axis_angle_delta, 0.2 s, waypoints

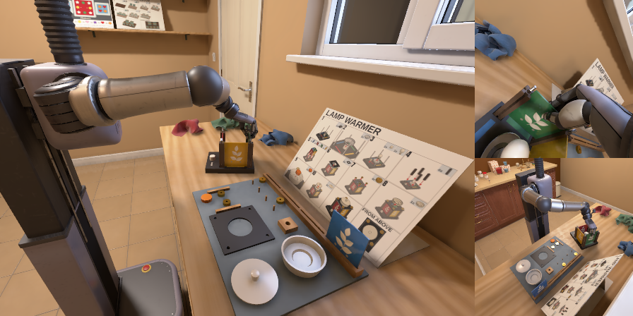R 575 22 130, 16 -4 -99, 91 -37 16, 0, tips 12 35 104, 19 43 106, 5 44 105, -8 36 47. Base. Camera 232 -715 458, 33 82 -47, 93 -36 2

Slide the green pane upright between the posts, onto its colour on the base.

position: 0.0 0.0 -1.5; rotation: 0.68 -0.73 0.03 0.1; thumb: 0.7 3.2 -1.9; index: -0.4 -2.0 -1.1; middle: -0.1 -1.6 -1.0; ring: 0.0 0.0 0.0
base: 0.0 0.0 0.0
